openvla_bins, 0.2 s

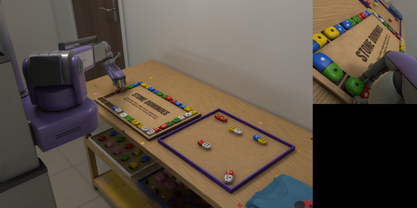R -188 -82 1896, 6 87 49, 63 34 -69, 24, tips 15 26 122, 23 65 123, 7 65 123, -8 29 64, -17 31 57. Base. Camera 883, -6 -87 -49

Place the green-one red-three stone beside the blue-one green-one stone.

128 128 128 128 128 128 27 127 120 130 129 130 128 128 132 129 128 128 129 128 128 128 128 128 128
